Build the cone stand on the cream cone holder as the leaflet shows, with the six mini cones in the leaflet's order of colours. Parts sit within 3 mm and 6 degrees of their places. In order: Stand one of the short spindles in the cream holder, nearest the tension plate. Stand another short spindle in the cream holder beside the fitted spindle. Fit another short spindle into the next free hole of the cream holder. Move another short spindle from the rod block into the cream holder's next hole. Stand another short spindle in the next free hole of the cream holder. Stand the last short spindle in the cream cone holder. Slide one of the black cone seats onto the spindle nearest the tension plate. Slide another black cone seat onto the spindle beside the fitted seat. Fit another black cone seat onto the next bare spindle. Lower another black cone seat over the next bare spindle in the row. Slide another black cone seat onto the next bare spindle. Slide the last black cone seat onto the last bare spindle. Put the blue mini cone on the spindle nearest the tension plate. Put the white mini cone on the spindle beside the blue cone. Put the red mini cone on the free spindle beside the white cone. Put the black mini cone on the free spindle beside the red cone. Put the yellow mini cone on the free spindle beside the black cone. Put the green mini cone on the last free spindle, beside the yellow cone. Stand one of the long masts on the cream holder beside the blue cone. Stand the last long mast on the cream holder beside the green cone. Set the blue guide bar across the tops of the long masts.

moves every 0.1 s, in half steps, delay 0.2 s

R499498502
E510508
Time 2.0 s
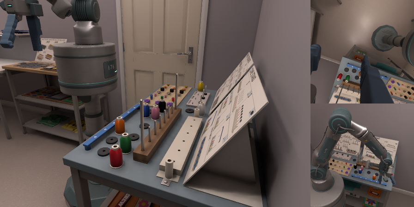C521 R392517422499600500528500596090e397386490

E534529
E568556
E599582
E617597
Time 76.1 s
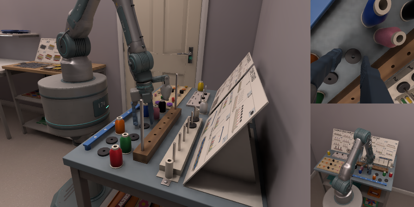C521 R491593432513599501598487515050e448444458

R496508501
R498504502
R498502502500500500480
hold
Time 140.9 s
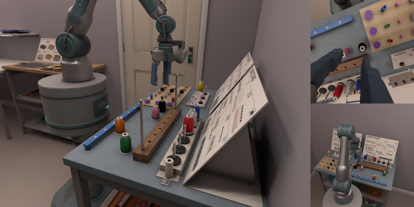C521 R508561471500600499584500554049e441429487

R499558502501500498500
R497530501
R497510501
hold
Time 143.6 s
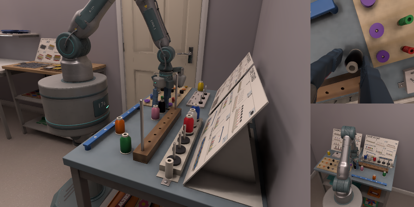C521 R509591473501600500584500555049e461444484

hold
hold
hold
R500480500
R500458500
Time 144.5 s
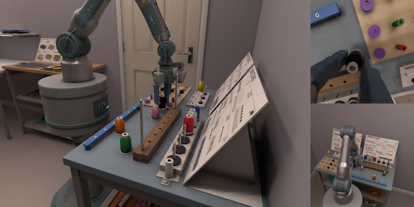C521 R509583473501600500584500555037e456439485

R493414460502506501500
R490440424502512501500
R493470399500514500500
R497490391497514501500
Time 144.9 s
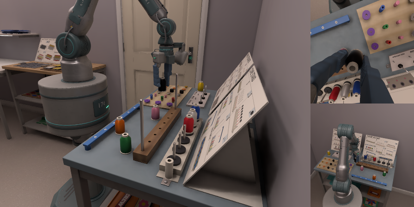C521 R508561469501600500585499553037e442430487

R507500389497516501500
R516500391497518501500
R527498393498518499500
R535498395498518499500
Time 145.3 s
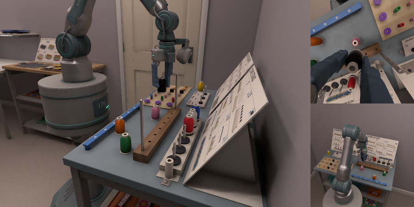C521 R508557447500600500590500544037e441432477

R539500397498518499500
R541500398498518499500
R541500398498518499500
R540502401498518499500
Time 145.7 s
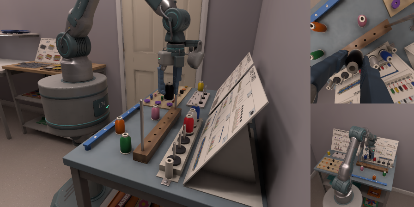C521 R515557423500600500595500531037e448439465

R536518410498516500500
R530536425498512500500
R518542456498508500500
R506536485
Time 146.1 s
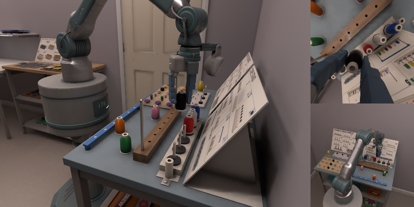C521 R523558401500600500598500518037e455452453

R500520500
hold
hold
hold
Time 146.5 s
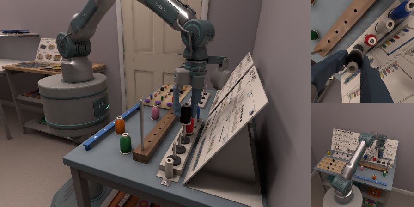C521 R526566395500600500599500514037e459460448

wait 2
R499496506
hold
R499496506
R497498504
hold
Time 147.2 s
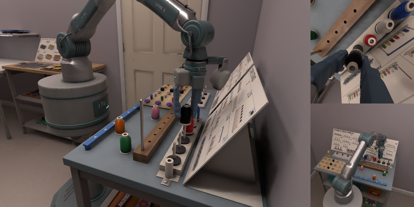C521 R526566395500600499599500514037e459460448

hold
R500500502498500500500
R500504502
R499510504
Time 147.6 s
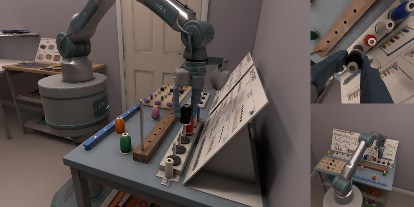C521 R526567395500600499599500514037e459460448

R497512504
R498518502
R498526502
R499540504
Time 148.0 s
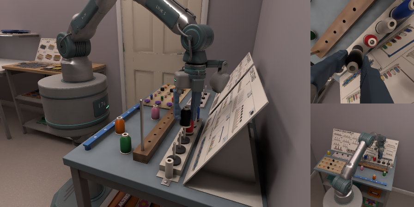C521 R526569396500600499599500514037e459460448

R499548504
R499542504
R498528502
R498514502
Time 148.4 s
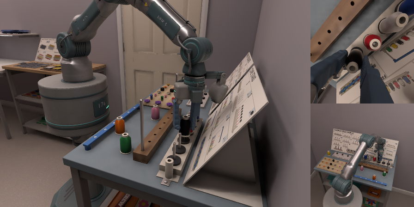C521 R526579396500600499599501514037e462465447

R498508502
R500502502
hold
hold
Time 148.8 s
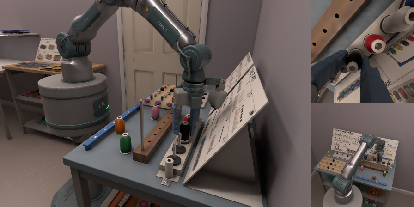C521 R526583396500600499599500514037e463467446

R500498502500500500510
R500498502500500500508
R497498504
hold
R498494502
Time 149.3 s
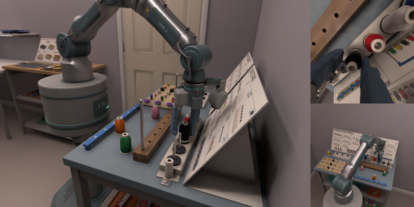C521 R527583396500600499599500514047e463467446

R502482502
R504464503
R501434504
R501414510500500500503
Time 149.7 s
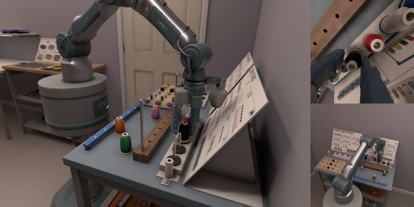C521 R527581396500600499599500514045e463467446

R508422540
R518446571
R527474595
R530490603
